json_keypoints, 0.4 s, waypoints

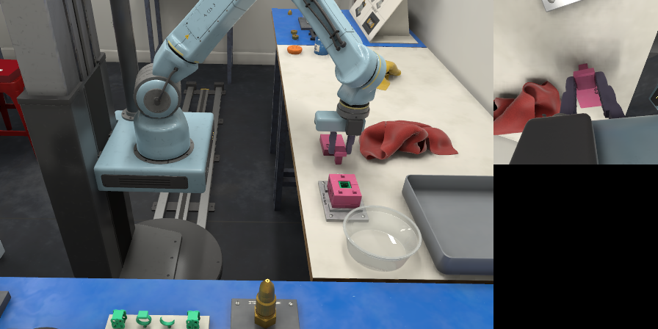R 521 -182 43, 0 -1 -100, -100 0 0, 27. Camera 297 -1022 583, 0 82 -58, 100 2 2
{"arm": {"points": [521.1, -180.5, 162.5, 544.2, -181.6, 42.5, 497.3, -181.7, 42.6]}}

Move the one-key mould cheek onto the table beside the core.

{"arm": {"points": [521.6, -180.2, 164.0, 552.1, -181.3, 43.9, 490.2, -181.5, 44.1]}}
